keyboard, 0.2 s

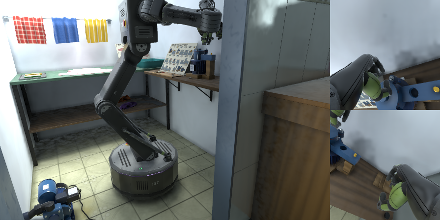R 322 -9 1331, 0 100 0, 87 0 50, 23, tips 17 21 106, 17 73 107, 6 44 74, -10 40 66, -21 39 60. L 320 25 1620, 0 100 1, -69 0 -72, 12, tips 17 -28 107, 18 -66 108, 7 -44 74, -10 -40 66, -21 -39 59. Base. Camera 1027, -1 32 95, 100 3 0

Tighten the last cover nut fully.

L> d1 r2
